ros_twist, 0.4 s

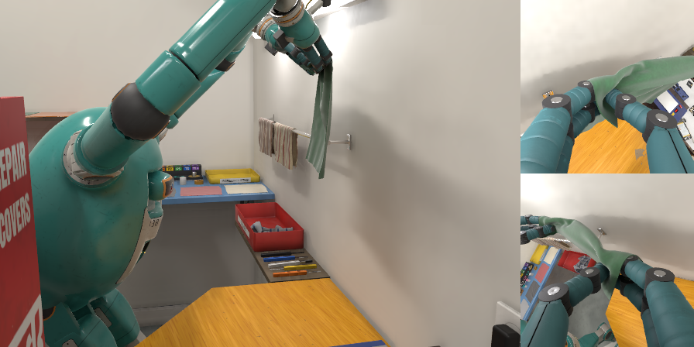R 545 -273 1316, 40 75 -53, 57 -66 -50, 0, tips 0 -5 146, 12 4 147, -12 4 147. L 552 -58 1313, 66 -46 -60, -41 -88 22, 0, tips 0 6 147, 12 -4 148, -12 -3 148. Base. Camera 450 -1302 1276, -2 98 -18, 100 2 0

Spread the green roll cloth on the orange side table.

right_twist: {linear: {x: 0.029, y: -0.075, z: -0.095}, angular: {x: -0.11, y: 0.17, z: -0.41}}
right_gripper: {position: 0.000}
right_thumb: {thumb_x: 0.000, thumb_y: 0.000, thumb_z: 0.000}
right_index: {index_x: 0.000, index_y: 0.000, index_z: 0.000}
right_middle: {middle_x: 0.000, middle_y: 0.000, middle_z: 0.000}
left_twist: {linear: {x: 0.064, y: -0.076, z: -0.095}, angular: {x: 0.07, y: 0.11, z: 0.06}}
left_gripper: {position: 0.000}
left_thumb: {thumb_x: 0.000, thumb_y: 0.000, thumb_z: 0.000}
left_index: {index_x: 0.000, index_y: 0.000, index_z: 0.000}
left_middle: {middle_x: 0.000, middle_y: 0.000, middle_z: 0.000}
cmd_vel: {linear: {x: 0.000, y: 0.000}, angular: {z: 0.000}}
